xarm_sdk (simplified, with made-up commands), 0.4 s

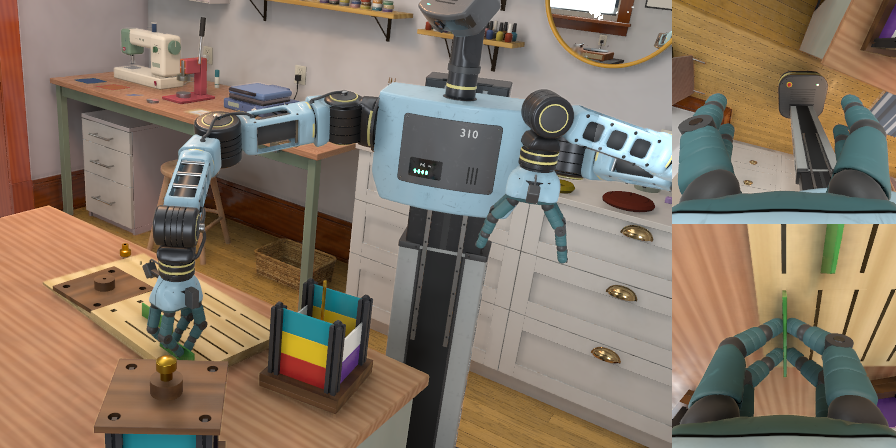R 547 -375 47, 0 0 -100, -90 44 -1, 0, tips 19 -6 131, 19 8 131, -19 8 131, -19 -7 131. L 370 169 277, 0 0 -100, 0 -100 0, 112, tips 19 66 131, 19 -66 131, -19 -66 131, -19 66 131. Base. Camera 1513 147 712, -90 -24 -36, -28 96 8
right.set_servo_cartesian([546.8, -375.2, 47.0, -179.7, -0.1, -116.1])
right.set_gripper_position(0)
right.move_thumb(18.6, -6.4, 130.8)
right.move_index(18.6, 8.4, 131.2)
right.move_middle(-18.6, 8.4, 130.8)
right.move_ring(-18.6, -6.6, 130.8)
left.set_servo_cartesian([370.1, 168.7, 277.3, -179.9, 0.1, 0.0])
left.set_gripper_position(850)
left.move_thumb(18.6, 66.1, 131.0)
left.move_index(18.6, -66.1, 131.0)
left.move_middle(-18.6, -66.1, 131.0)
left.move_ring(-18.6, 66.1, 131.0)
base.move(0.0, 0.0, 0.0)

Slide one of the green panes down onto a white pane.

right.set_servo_cartesian([545.2, -365.4, 110.4, -179.7, 0.0, -107.6])
right.move_thumb(18.6, 12.6, 119.5)
right.move_index(18.6, -21.9, 111.7)
right.move_middle(-18.6, -20.6, 112.2)
right.move_ring(-18.6, 21.4, 111.7)
left.set_servo_cartesian([370.1, 168.5, 277.4, -179.9, 0.0, 0.0])
base.move(-0.2, -0.1, 0.0)
